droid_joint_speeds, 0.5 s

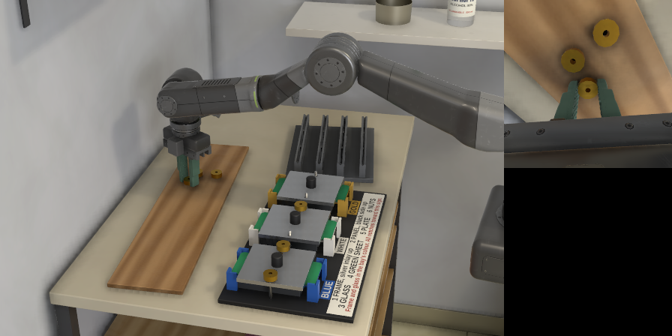R joints -6 82 18 0 80 -63, 830 21 25, 0 0 -100, -94 35 0, 24. Torso joints 469. Base. Camera 17 1526 948, 35 -81 -47, -92 -39 -2

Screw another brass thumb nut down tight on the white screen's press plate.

[-0.02, -0.13, 0.16, 0.00, -0.03, -0.05, 0.99, 0.000, 0.000, 0.000, 0.000]
